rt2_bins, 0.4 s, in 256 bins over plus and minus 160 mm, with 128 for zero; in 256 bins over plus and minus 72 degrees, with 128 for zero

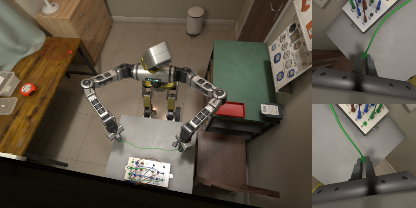R 538 -174 150, 29 17 -94, 83 -53 16, 10. L 545 238 155, 32 -15 -94, -81 -56 -18, 10. Base. Camera 797 219 1265, -44 -15 -88, -16 98 -9

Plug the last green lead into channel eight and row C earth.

0 148 142 132 167 114 108 255 140 99 129 90 113 150 255 128 128 128
